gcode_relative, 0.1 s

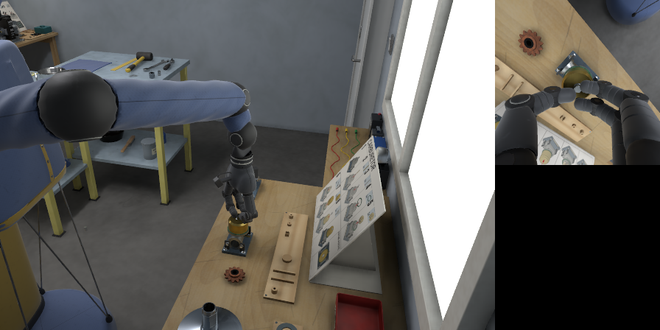R 811 -29 101, 0 0 -100, -59 81 0, 1, tips 0 -14 159, 15 13 162, -15 5 157. Base. Camera 943 -959 810, -11 86 -50, 99 14 2

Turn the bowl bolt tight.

G91 G1 X0.7 Y-1.5 Z0.3 A0.0 B0.1 C-10.8 S0.0
